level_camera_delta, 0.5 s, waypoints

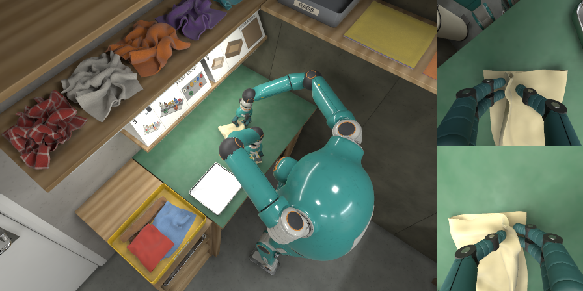R 139 1397 964, -12 99 -4, 95 13 29, 11, tips 0 -15 145, 12 14 146, -12 13 146. L 192 1401 754, 4 100 1, -96 4 -27, 17, tips 0 18 146, 12 -16 147, -12 -16 147. Base. Camera 1422, 1 86 51, 100 -1 0

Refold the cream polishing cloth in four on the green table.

R503501500502500495513t500494500i500507500m500507500 L503500502499497504507t500503500i500496500m500496500 B500500500
